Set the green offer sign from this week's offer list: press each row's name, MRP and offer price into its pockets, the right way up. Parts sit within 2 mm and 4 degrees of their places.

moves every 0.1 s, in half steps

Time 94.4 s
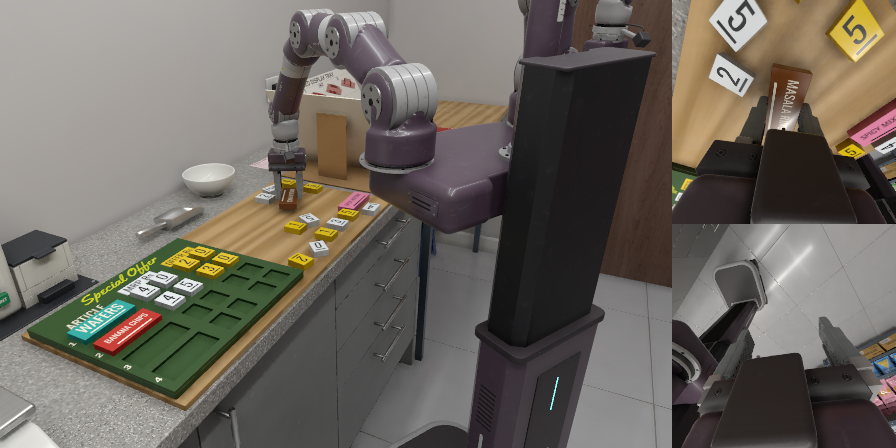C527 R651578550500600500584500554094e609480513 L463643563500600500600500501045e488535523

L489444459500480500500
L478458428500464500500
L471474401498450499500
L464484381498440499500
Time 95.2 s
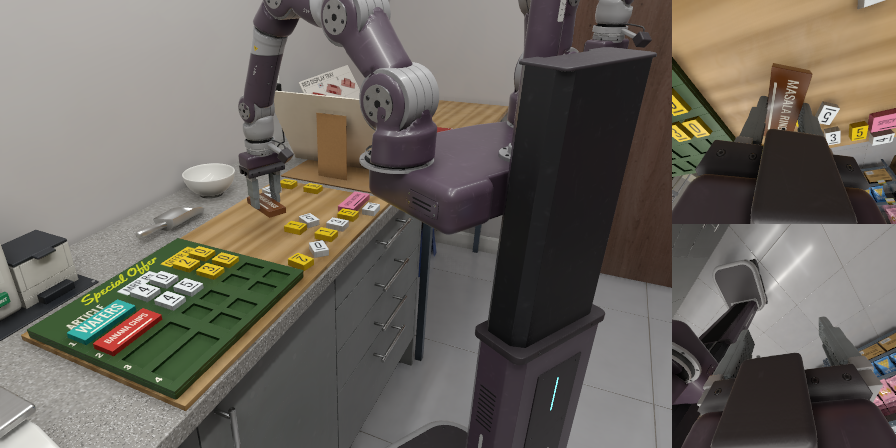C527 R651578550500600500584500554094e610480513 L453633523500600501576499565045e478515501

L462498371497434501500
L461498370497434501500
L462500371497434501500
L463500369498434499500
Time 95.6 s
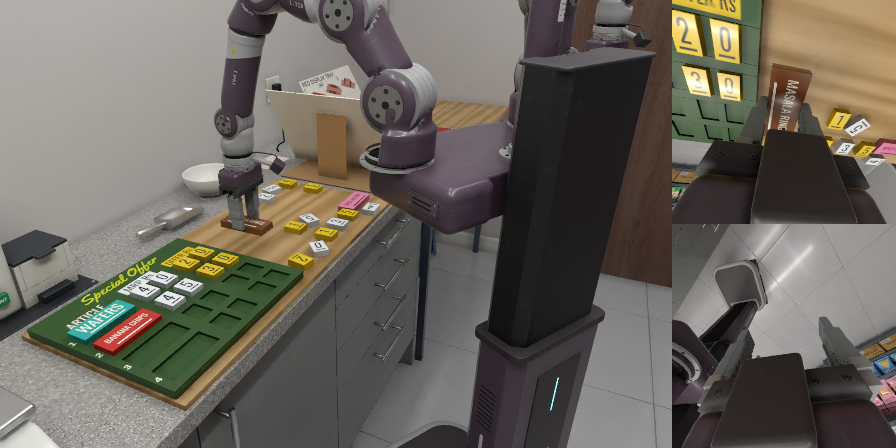C527 R651578550500600500584500554094e610480513 L445633497500600501538499593045e471513485

L463498369497432501500
L461498368497432501500
L461500370497434501500
L462500371497434501500
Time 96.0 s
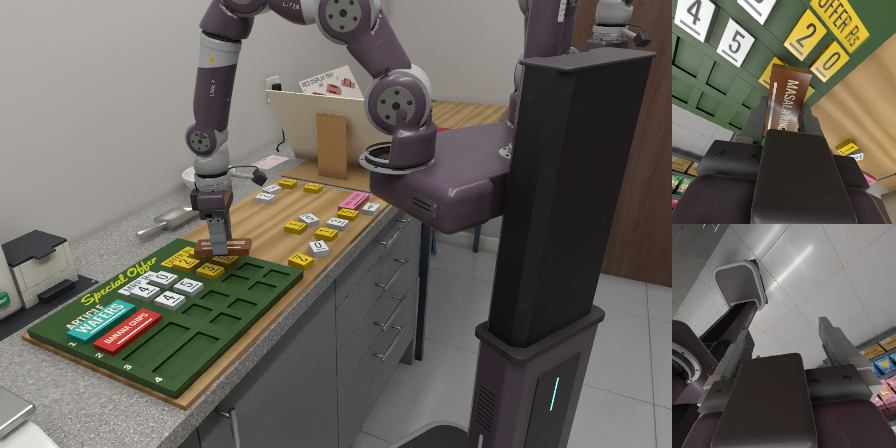C527 R651578550500600500584500554094e610480513 L438633470500600501491499600045e465512466

L462500371497434501500
L462498371497434501500
L462500371498434499500
L461502370497434501500
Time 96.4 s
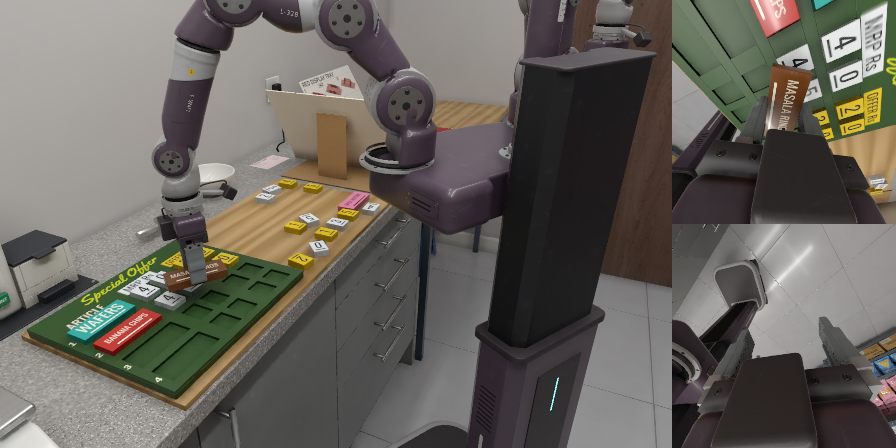C527 R651578550500600500584500554094e610480513 L431633443500600501446499584045e463515449

L461508373497434501500
L466512385497440501500
L471518401497448501500
L478522426497462501500
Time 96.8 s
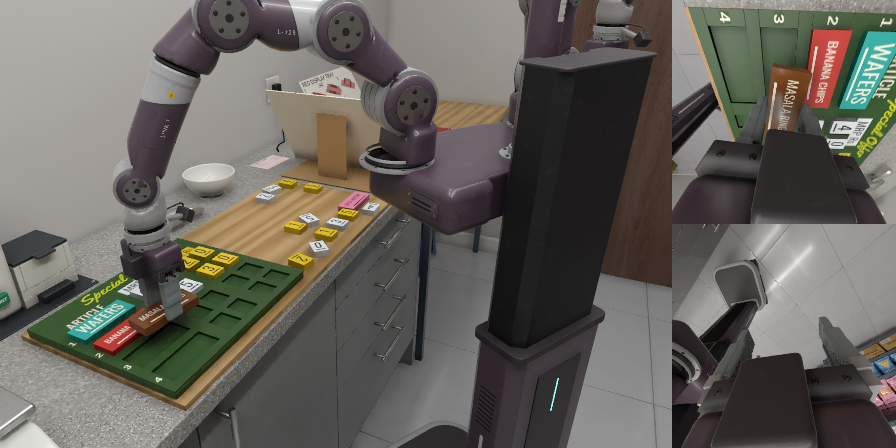C527 R651578549500600500584500554094e610480513 L425636419501600501416500554045e461522434

L486522451499476502500
L493514475499486502500
hold
hold
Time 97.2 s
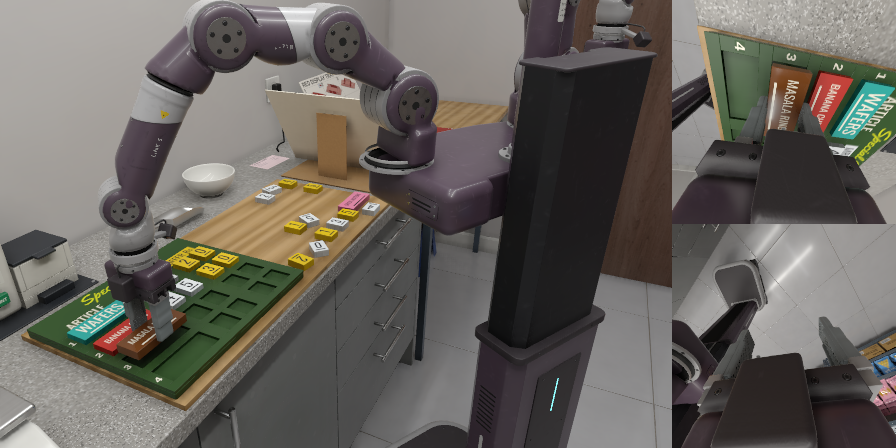C527 R651578549500600500584500554094e610480513 L423639412500600500410500543045e461527430

hold
hold
hold
hold
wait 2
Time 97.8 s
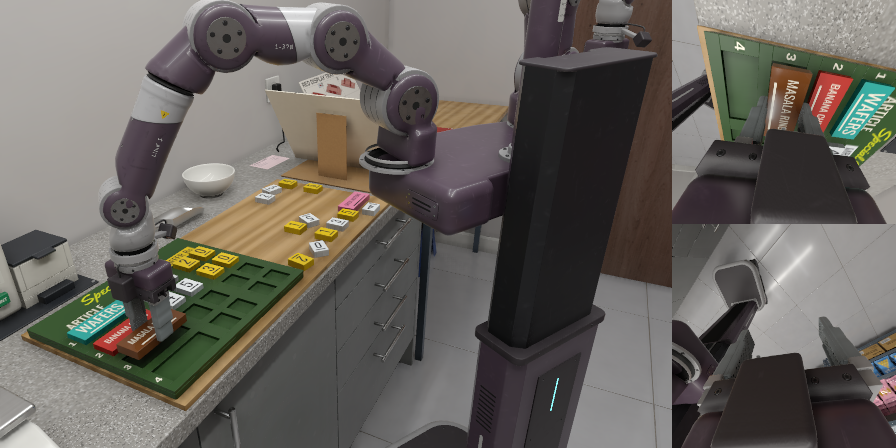C527 R651578549500600500584500554094e609480513 L423639412500600500410500544045e460527430

L505506503
L507516504
L505520503
L502516501
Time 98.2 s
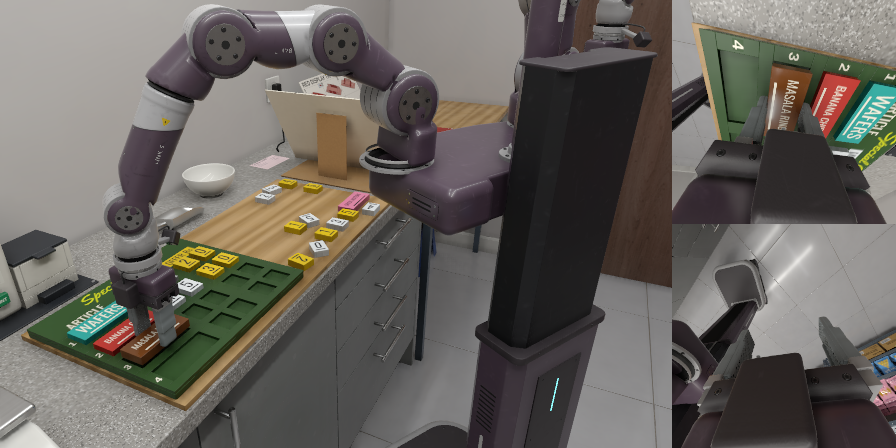C527 R651578550500600500584500554094e609480513 L424643412500600500410500544045e460529429

L502514501
L502514501
hold
L502502501
